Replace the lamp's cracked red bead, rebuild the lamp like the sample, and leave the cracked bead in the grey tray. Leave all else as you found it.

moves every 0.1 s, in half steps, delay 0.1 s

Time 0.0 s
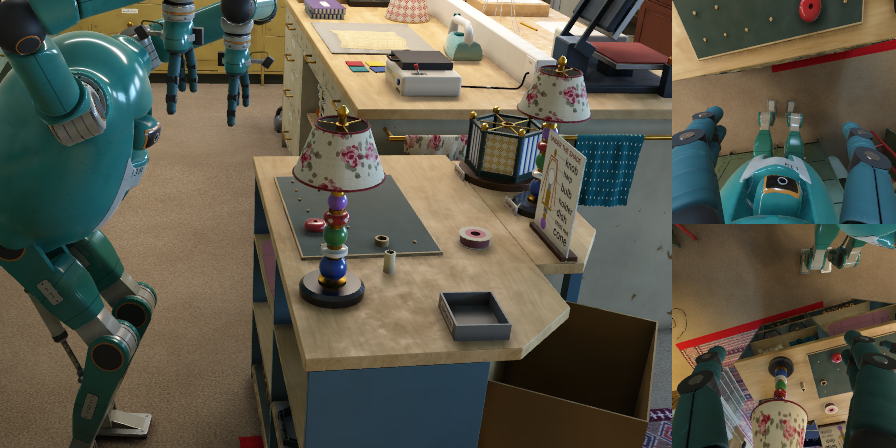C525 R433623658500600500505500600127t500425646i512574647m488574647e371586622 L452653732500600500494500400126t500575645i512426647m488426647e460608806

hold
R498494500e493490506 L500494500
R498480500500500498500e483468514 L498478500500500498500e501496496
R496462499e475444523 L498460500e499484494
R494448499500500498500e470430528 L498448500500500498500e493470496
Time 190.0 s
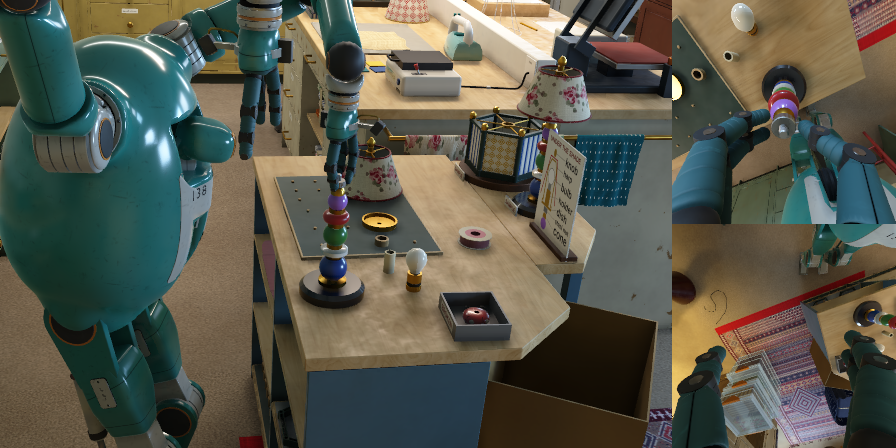C525 R479600543499600500512500599127t500425646i512574647m488574647e406547527 L511658644500600500485500401030t500524645i512477646m488477647e495576714

L502500501500386500500e493478490
L502500501498386499500
L500498500500386500500
L500498500500386500500e491476487
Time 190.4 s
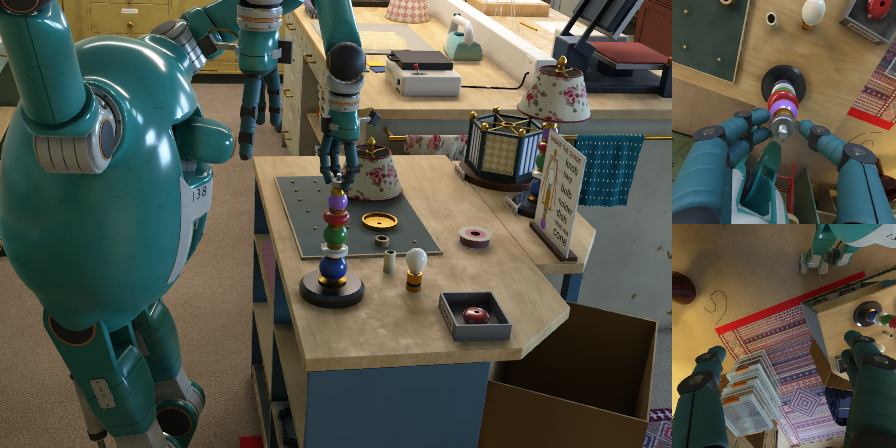C525 R479600543499600500512500599127t500425646i512574647m488574647e406547526 L512657645500600500564500423030t500524645i512477646m488477647e493571712

L500500500500386500500
L500500500500386500500
L500502500500384500500e491476485
L502500501500386500500
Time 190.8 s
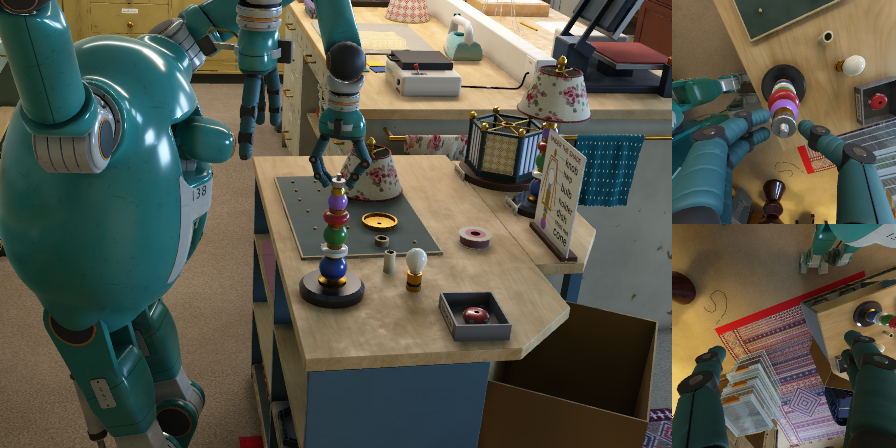C525 R479600543500600500512500599127t500425646i512574647m488574647e406547526 L512658645500600500600500498030t500524645i512477646m488477647e491566709

L500498500498386499500
L500498500498386499500e484470482
L497500501500386500500
L497500501500390500500t500497500i500503500m500504500
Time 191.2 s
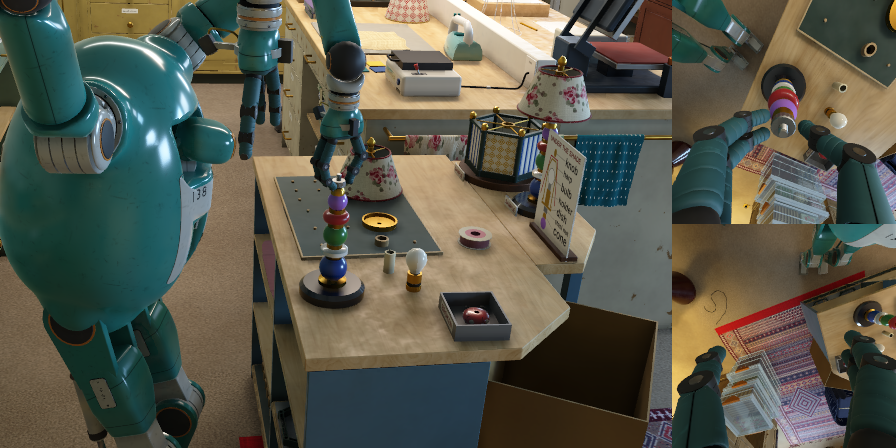C525 R479599543500600500512500599127t500425646i512574647m488574647e406548526 L512657645500600500575500567030t500524645i512477646m488477647e489562706

L500500500499406502500t500496500i500504500m500505500
L500500500499428502500m500505500
L500500500500460500500t500496500i500504500m500505500
L500500500t500496500i500504500m500505500
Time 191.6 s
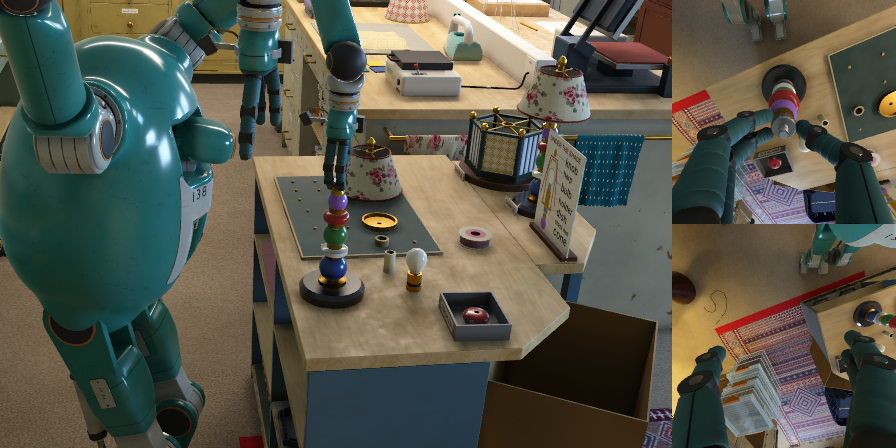C525 R479600543499600500512500599127t500425646i512574647m488574647e406548526 L512657645500600500520500598022t500521645i512481646m488482647e486557702

L500500500500506500500t500501500i500504500m500505500
L500500500500518500500i500501500m500500499
L500500500500536500500t500493498i500504499m500505498
L499500502500556500500t500485495i500509497m500510496
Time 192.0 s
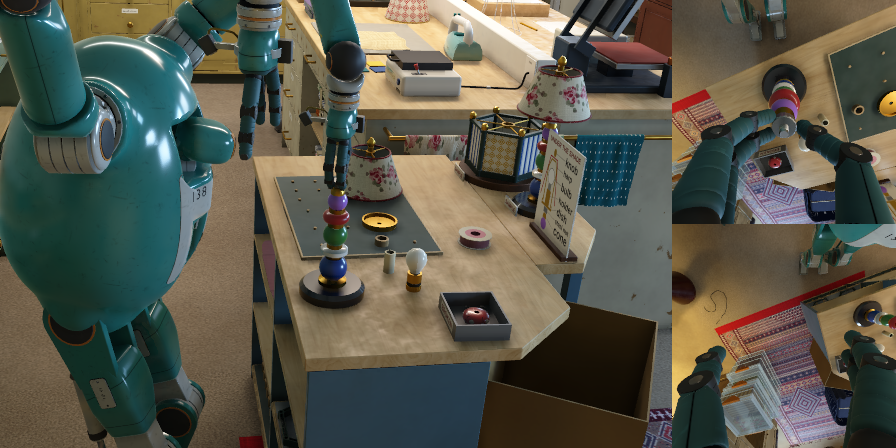C525 R479600543500600500512500599127t500425646i512574647m488574647e406548526 L512657645500600500528500596021t500522645i512483646m488484647e487557702

L500500500500584500500t500481492i500513495m500514495
L500500500500606500500t500483493e510520516
L500500500500614500500t500483493m500514495
L501500498501616498500
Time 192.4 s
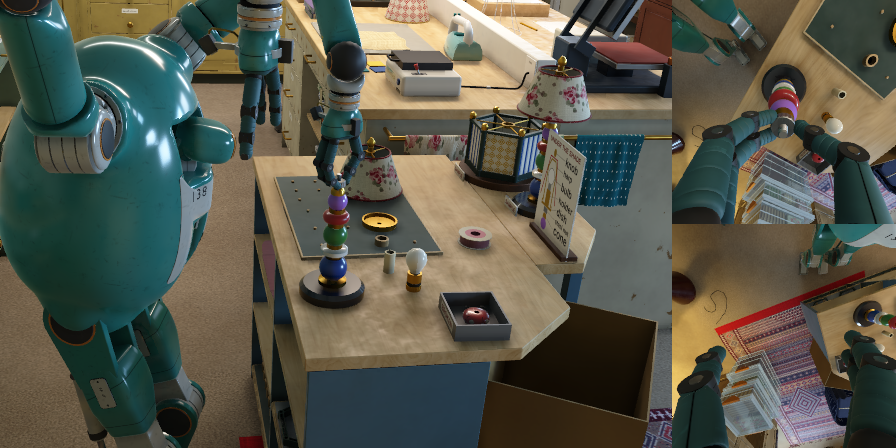C525 R479599543500600500512500599127t500425646i512574647m488574647e406548526 L512657645500600500581500558017t500518645i512485646m488485646e489561706

L500500500501618498500
L500500500500618500500
L500500500502618501500t500486495i500510497m500512496
L500500500500616500500e508520510
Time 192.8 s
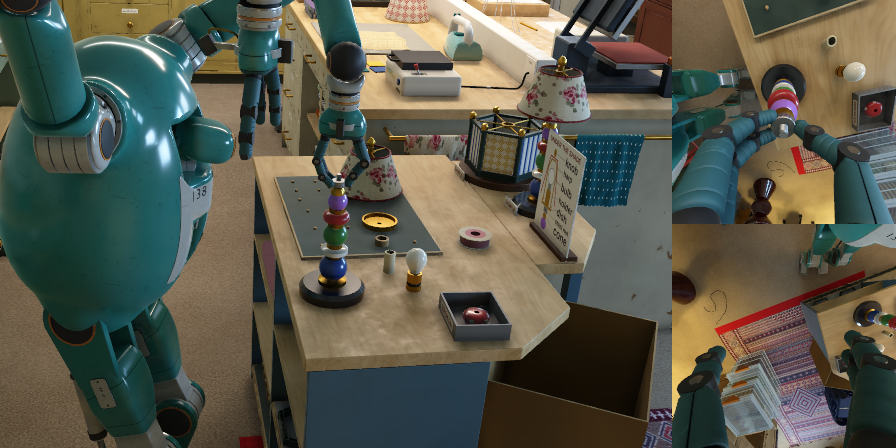C525 R479600543500600500512500599127t500425646i512574647m488574647e406547526 L512657645500600500593500464017t500518645i512485646m488485646e492569711

L500500500500616500500
L498500499501618498500i500510496
L500502500501618498500
L500502500500618500500e507518510
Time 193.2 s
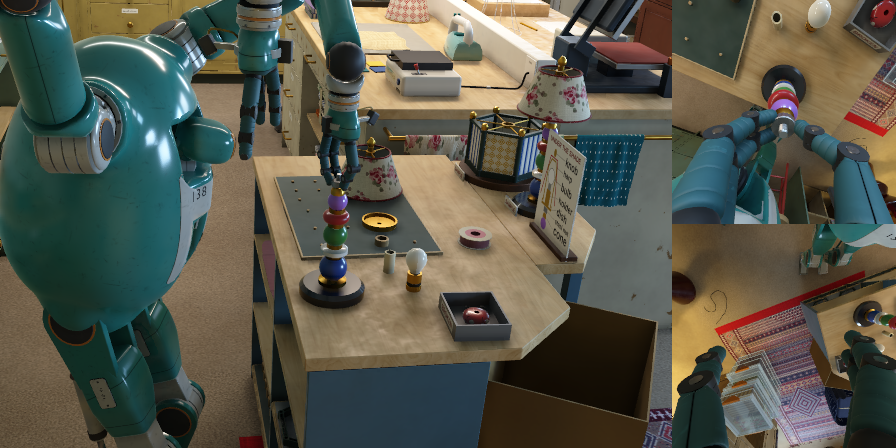C525 R479600543500600500512500599127t500425646i512574647m488574647e406548526 L512657645500600500543500410017t500518645i512485646m488485646e494572713

L500500500500618500500t500488495i500507497m500510496
L500500500500618500500t500486495i500509497m500511496
L500502500500616500500e506518507
L500502500500616500500
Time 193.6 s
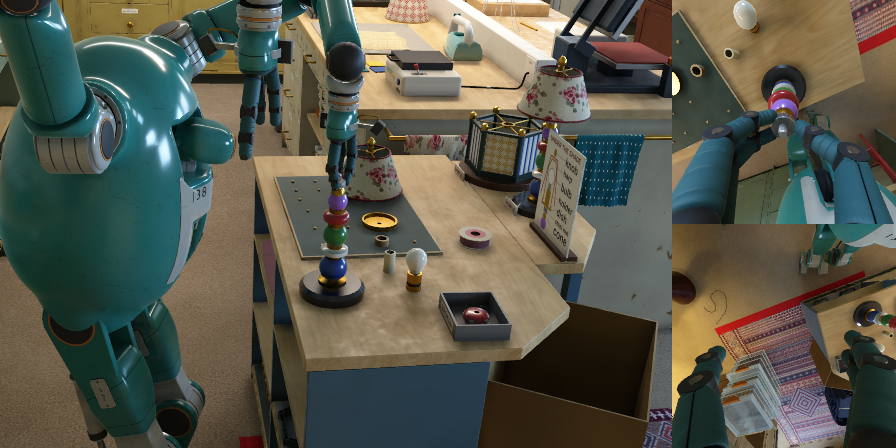C525 R479600543500600500512500599127t500425646i512574647m488574647e406548526 L511658645500600500458500409017t500518645i512485646m488485646e495577715

L500500500500618500500t500485494m500512495
L499500502502618501500t500484494i500510496m500513495e504516506
L499502502500618500500t500484493i500511495
L500502500500618500500
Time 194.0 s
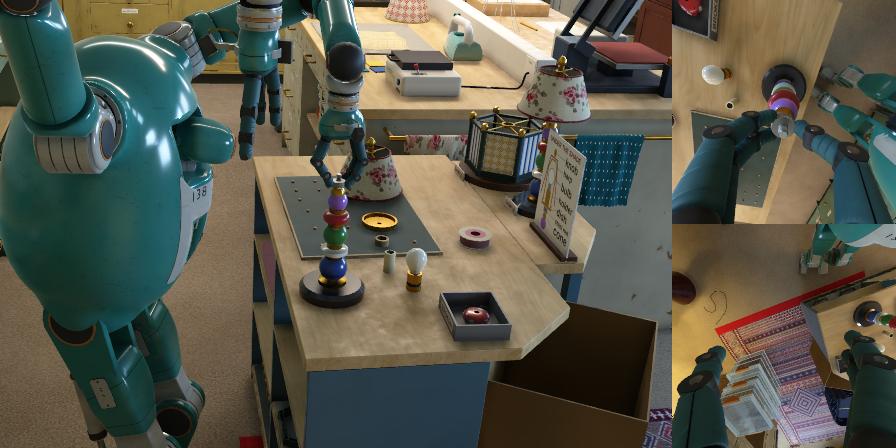C525 R479599543500600500512500599127t500425646i512574647m488574647e406547526 L511658645500600500401500485016t500518645i512485646m488485646e497582717

L500500500500616500500i500511496e505514504
L500500500500616500500t500483493i500512496m500514495
L500500500500618500500
L499500502500614500500e503514503
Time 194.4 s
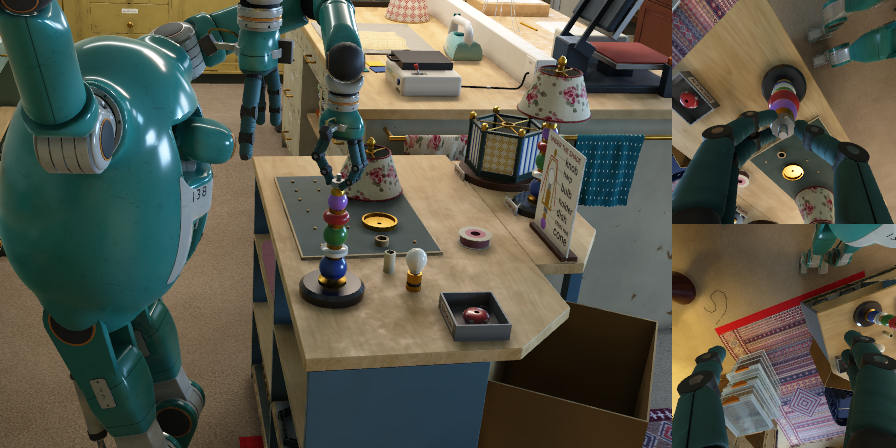C525 R479600543500600500512500599127t500425646i512574647m488574647e406548526 L511658645500600500425500566016t500518645i512485646m488485646e498586718

L499500502500588500500
L500502500502558501500
L500502500502530501500
hold
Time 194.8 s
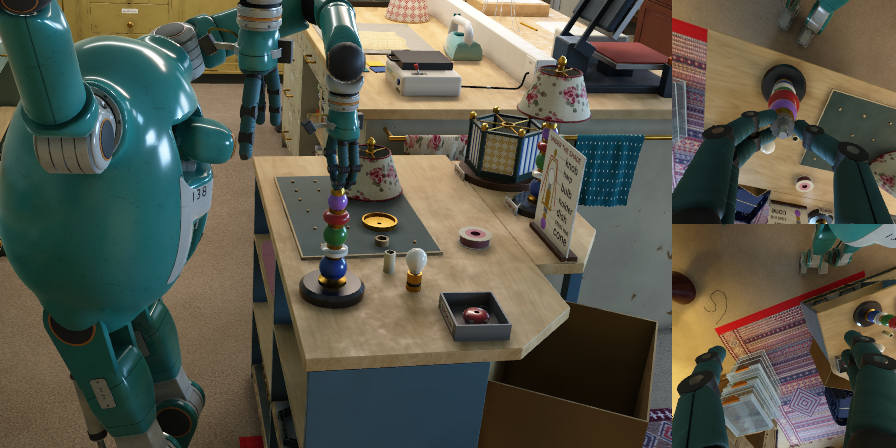C525 R479600543500600500512500599127t500425646i512574647m488574647e406548526 L511658645500600500463500593016t500518645i512485646m488485646e498587718

L500500500500502500500
hold
hold
L500500500500498500500t500487495i500509497m500511496
L500500500500496500500t500496499i500503499m500504499
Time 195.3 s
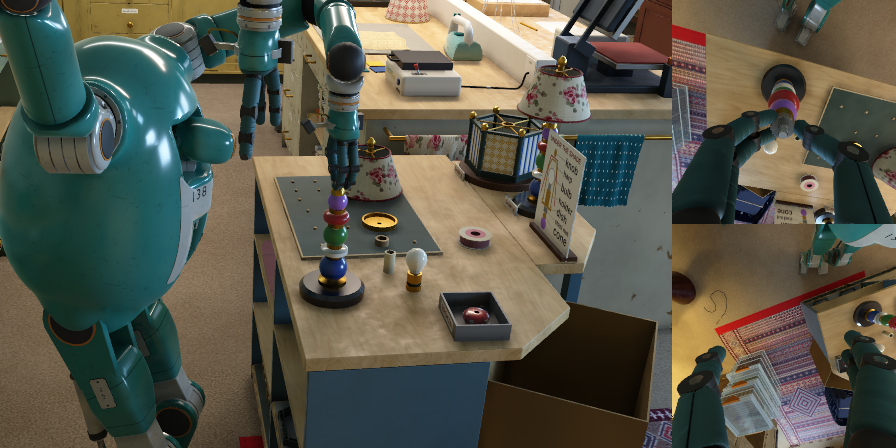C525 R479600543499600500512500599127t500425646i512574647m488574647e406548526 L511658645500600500464500593016t500518645i512485646m488485646e498587718

L500500500500490500500t500501500i500499500m500499500
L500502500500480500500t500502500i500498500m500498500
L499502502500458500500t500503500i500497500m500497500
L500500500500436500500t500504500i500496500m500496500e497488497
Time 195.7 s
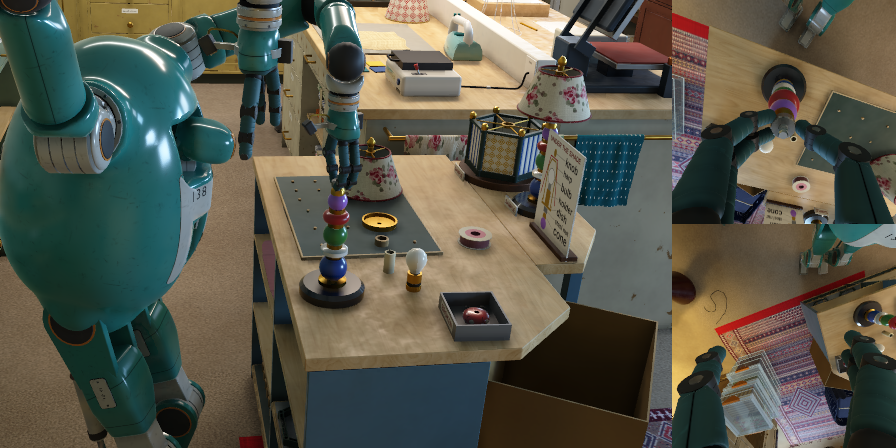C525 R479600543500600500512500599127t500425646i512574647m488574647e406548526 L511658645500600500453500588021t500521645i512483646m488483647e498587718

L500500500500412500500t500504500i500494500m500494500
L500500500500394500500t500502500i500495500
L498500499500388500500t500501500i500497500e495482496
L499500497498386499500m500499500
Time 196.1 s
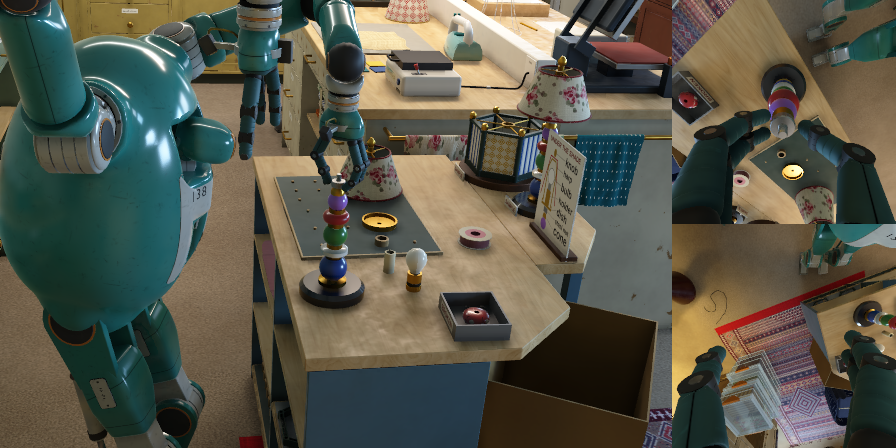C525 R479600543500600500512500599127t500425646i512574647m488574647e406547526 L511658645500600500408500539030t500524645i512477646m488477647e497585717

L499500497498386499500
L500500500500386500500e494482493
L500500500500386500500
L501498498500386500500
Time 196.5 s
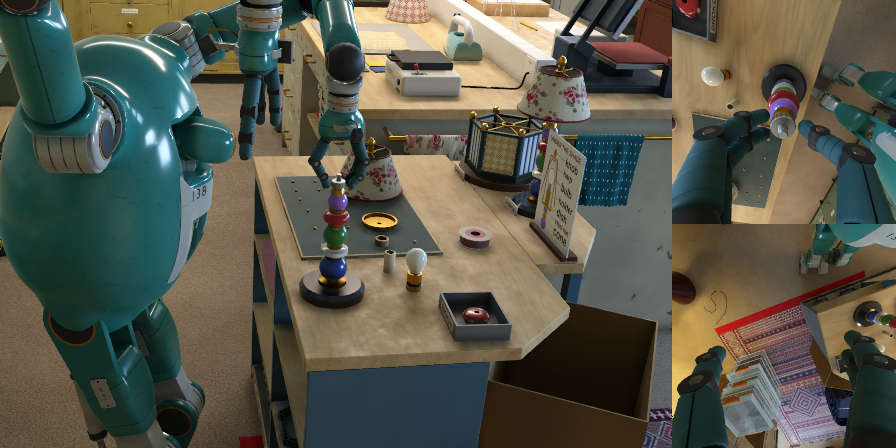C525 R479599543500600500512500599127t500425646i512574647m488574647e406547526 L511658645500600500410500456031t500524645i512476646m488476647e496581716

L501502498500386500500e497482492
L503500499500386500500
L500500500500386500500e493478492
L500498500498384499500
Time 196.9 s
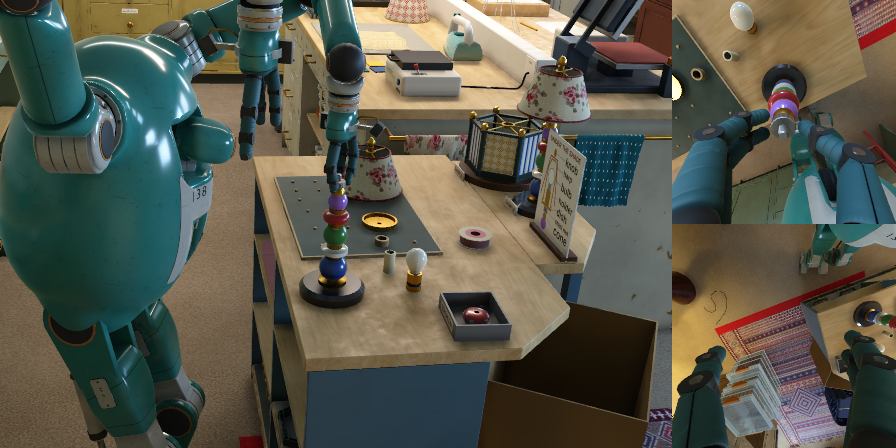C525 R479600543499600500512500599127t500425646i512574647m488574647e406547526 L511658644500600500474500404031t500524645i512476646m488476647e496577714

L500498500498384499500
L500502500500386500500e493478490
L502500501500386500500
L502500501500386500500
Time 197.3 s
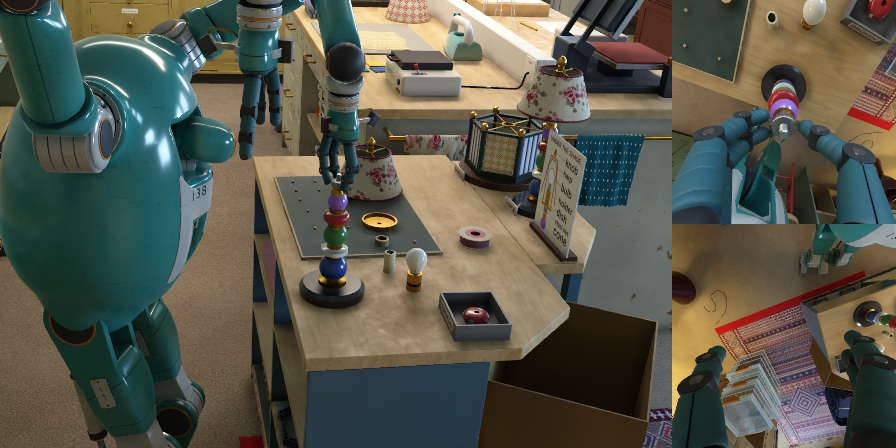C525 R479600543499600500512500599127t500425646i512574647m488574647e406547526 L512658645500600500564500423031t500524645i512476646m488476647e493572712

L500500500500386500500e492478488
L500500500500386500500
L500500500500386500500
L500498500500386500500e487472485
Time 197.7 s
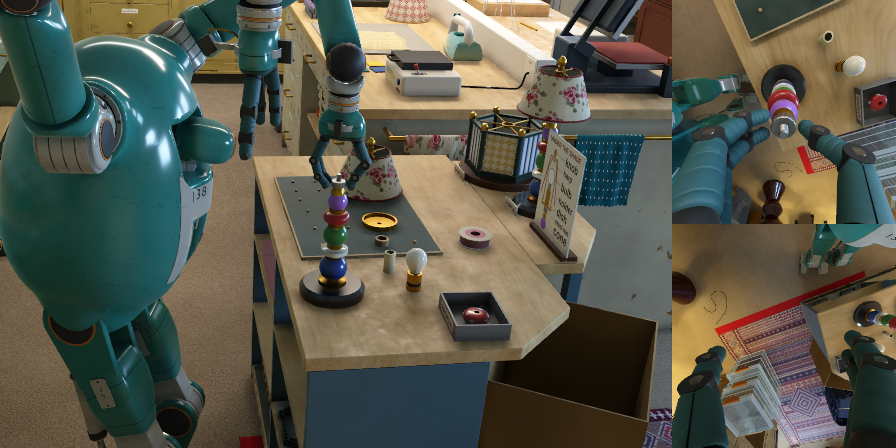C525 R479600543499600500512500599127t500425646i512574647m488574647e406548526 L512658645500600500600500498031t500524645i512476646m488476647e492567710

L500498500498386499500
L499500502500386500500
L499502502499386502500e488474479
L500500500500388500500t500496500i500504500m500505500
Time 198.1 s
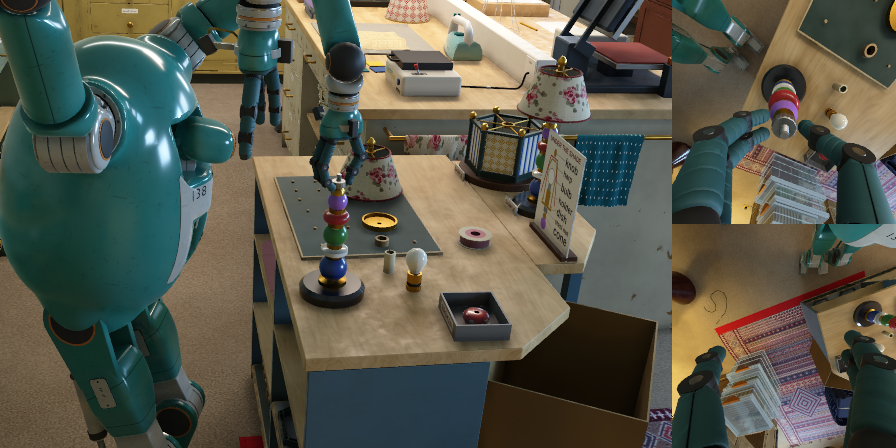C525 R479600543500600500512500599127t500425646i512574647m488574647e406547526 L511658645500600500575500566031t500524645i512476646m488476647e490563707

L500498500500406500500t500495500m500506500
L498500499500430500500t500495500i500504500
L500500500500460500500t500495500i500504500m500506500
Lt500500499i500504500m500506500
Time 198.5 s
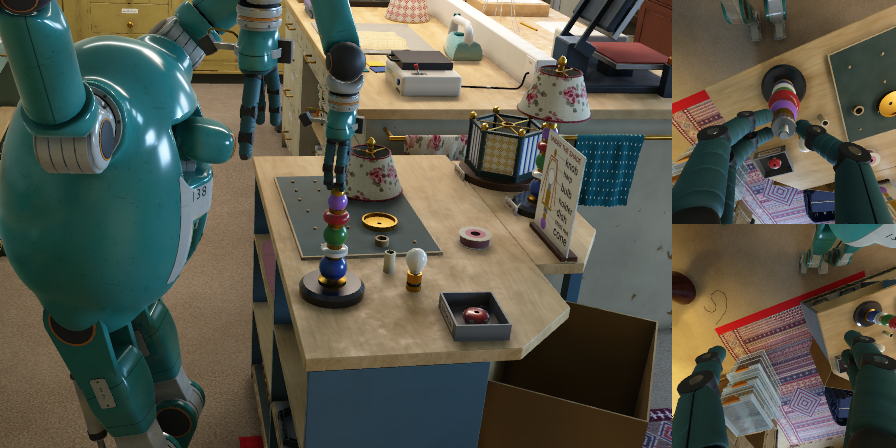C525 R479599543500600500512500599127t500425646i512574647m488574647e406547526 L512658645500600500521500598022t500520646i512480646m488482647e487558702

L500500500500506500500t500501500i500504501m500506500
L500500500500518500500i500505500m500501499
L500500500500536500500i500505500
L499500502500556500500t500498499i500502499m500503499
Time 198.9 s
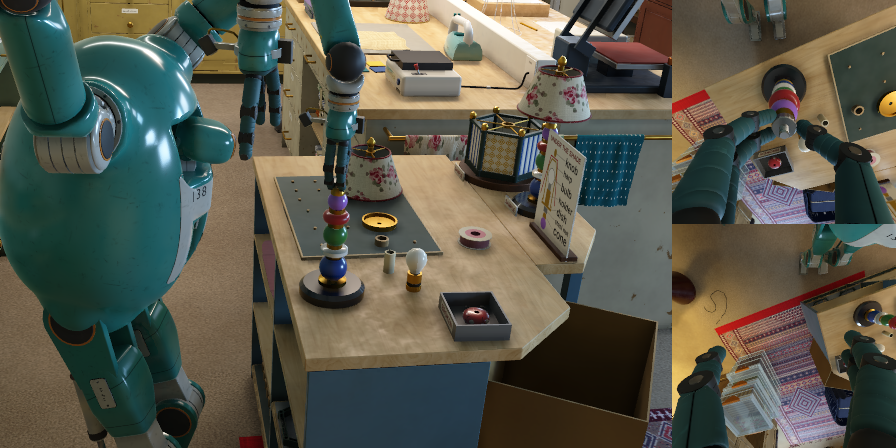C525 R479600542500600500512500599127t500425646i512574647m488574647e406547526 L512658645500600500528500596020t500521646i512484647m488484647e487558702

L499502502500584500500t500491497i500505498m500509498
L502502501500606500500t500486495i500510496m500513496
L502500501500614500500e511524518
L502500501500616500500t500487495i500510496
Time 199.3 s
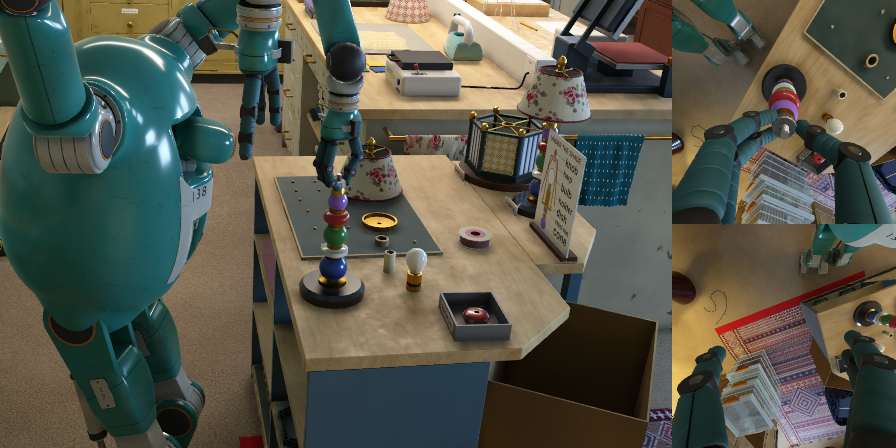C525 R479600543500600500512500599127t500425646i512574647m488574647e406547526 L512658645500600500581500558017t500520645i512485647m488486647e490562706

L501500498501618498500t500486495i500511496m500513496
L501500498501618498500t500485494i500512495m500513495
L501500498500618500500
L501500498500616500500t500484493m500514494e508520510
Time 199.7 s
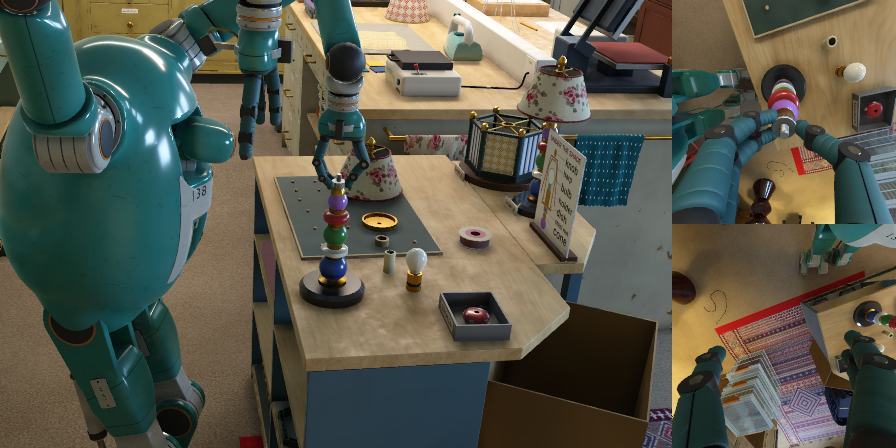C525 R479599543500600500512500599127t500425646i512574647m488574647e406547526 L512658645500600500597500475017t500519645i512485646m488486647e492568710

L501500498500616500500t500483493i500513495
L501500498500618500500m500515494
L501500498500618500500t500483493
L499500497501618498500e506516507
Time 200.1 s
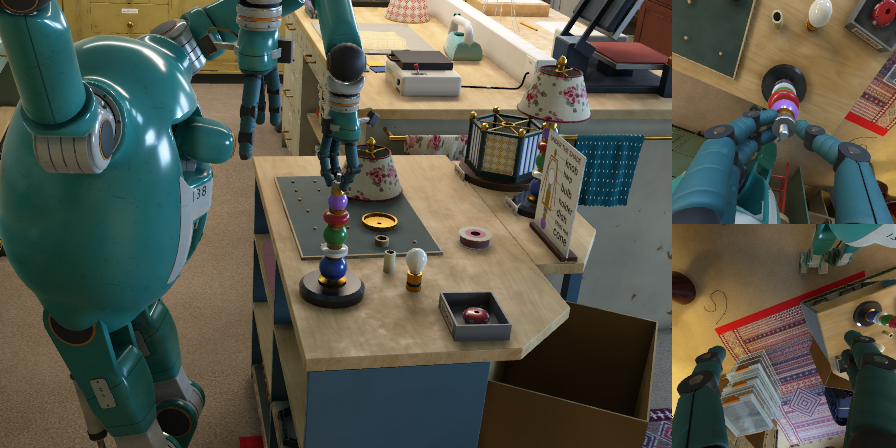C525 R479599543500600500512500599127t500425646i512574647m488574647e406547526 L512658645500600500543500410017t500519645i512485646m488486647e494573713

L498500499501618498500
L498500499500618500500
L498500499499618502500e506516507
L498500499500618500500
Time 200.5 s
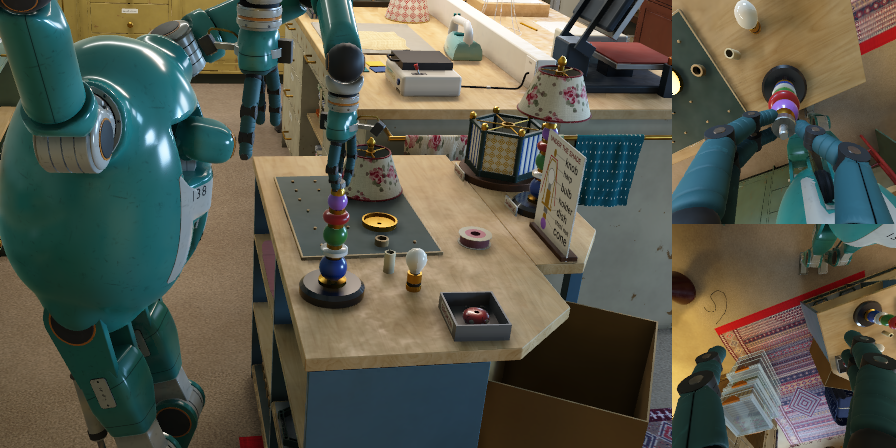C525 R479599543500600500512500599127t500425646i512574647m488574647e406547526 L512658645500600500448500414017t500519645i512485646m488486647e496578715

L498500499500616500500
L498500499500618500500
L497500501500618500500e503514503
L497500501502618501500
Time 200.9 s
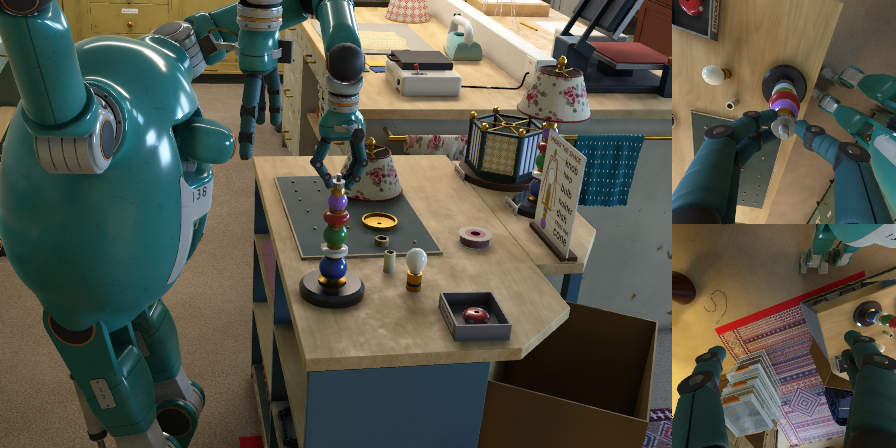C525 R479600543499600500512500599127t500425646i512574647m488574647e406548526 L511658645500600500403500474017t500519645i512485646m488486647e497582716

L497500501502618501500
L499500502500618500500e504516506
L499500502500616500500
L499500502502612501500
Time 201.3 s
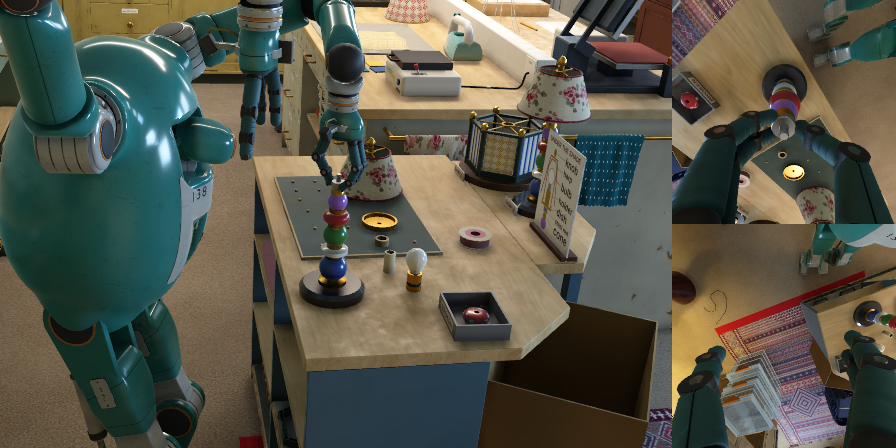C525 R479600543500600500512500599127t500425646i512574647m488574647e406548526 L511658645501600500418501558017t500519645i512485646m488486647e497585717

L499500502502588501500e502508501
L499500502500560500500
L499500502500530500500
hold
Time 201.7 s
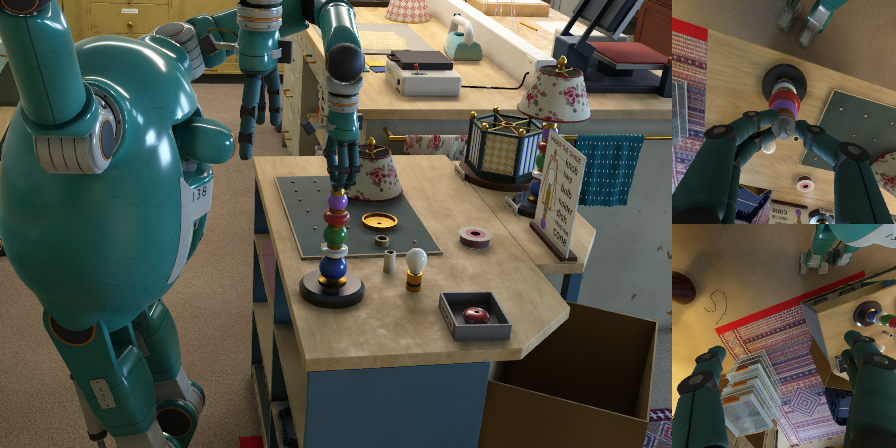C525 R479600543500600500512500599127t500425646i512574647m488574647e406548526 L511658645501600499463501593017t500519645i512485646m488486647e498587718

hold
Lt500487495i500511496m500512496
L499500502502496501500t500496499i500504499m500504499
L499500502502490501500t500501500i500499500m500499500
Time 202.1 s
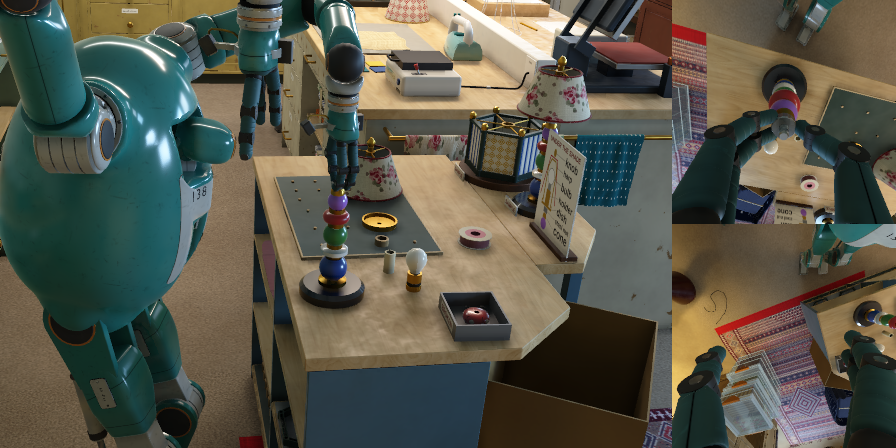C525 R479600543500600500512500599127t500425646i512574647m488574647e406547526 L511658645500600500464501593017t500519645i512485647m488486647e498587718

L499500502500480500500t500502500i500498500m500498500
L499502502500458500500t500503500i500497500m500497500
L499502502500434500500t500504500i500496500m500497500
L500500500500412500500t500504500i500493500m500493499e495484496
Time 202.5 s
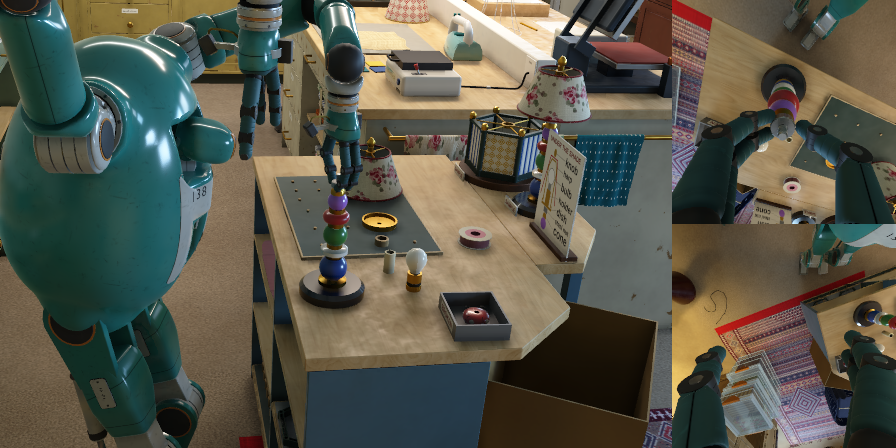C525 R479600543500600500512500599127t500425646i512574647m488574647e406547526 L511658645500600500443500582023t500522645i512482647m488482648e498587718

L501498498498396499500t500502500i500493499m500493499
L499498497498388499500m500496499
L498502499500388500500i500499500m500499500e498484495
L499500497500388500500
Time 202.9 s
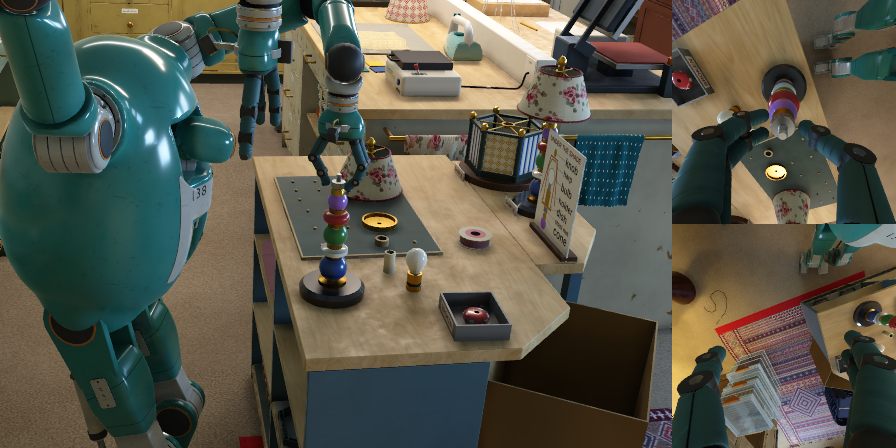C525 R479600543500600500512500599127t500425646i512574647m488574647e406547527 L511658645500600500402500519032t500525645i512475646m488476647e497584717

L499500497500388500500m500501500
L501498498498388499500i500501500e494482495
L500500500498388499500
L500500500500388500500
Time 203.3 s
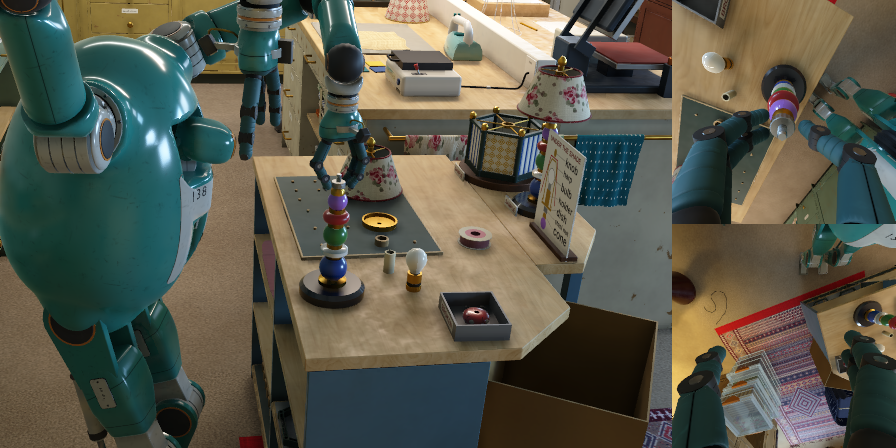C525 R479599543500600500512500599127t500425646i512574647m488574647e406547526 L511658644501600500420500440032t500525645i512476647m488476647e496581716

L500502500500388500500e495482491
L503498499500388500500
L500498500498388499500
L500502500498388499500e494480493
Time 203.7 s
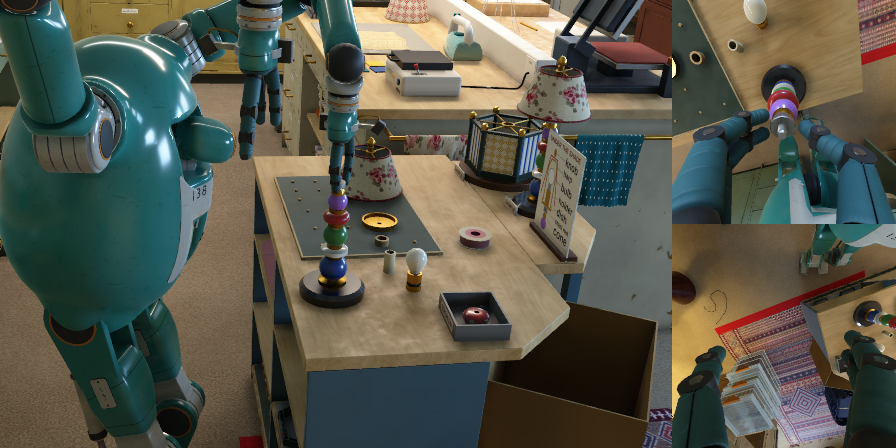C525 R479600543500600500512500599127t500425646i512574647m488574647e406547527 L511658644500600500491500400032t500525645i512476647m488476647e495577714

L502500501500388500500
L502500501499388502500
L501498498500388500500e490476489
L500500500500388500500
